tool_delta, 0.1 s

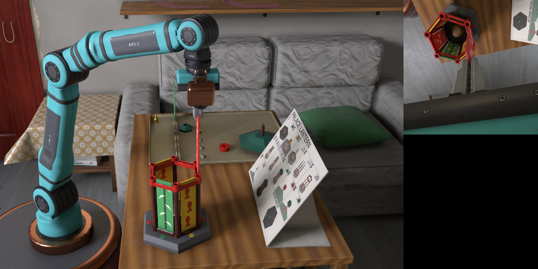R -8 533 1159, 0 100 0, 100 0 9, 3. Base. Camera 931, 0 46 89, 100 0 0

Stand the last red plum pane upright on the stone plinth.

R500499512500500500497 B500500500
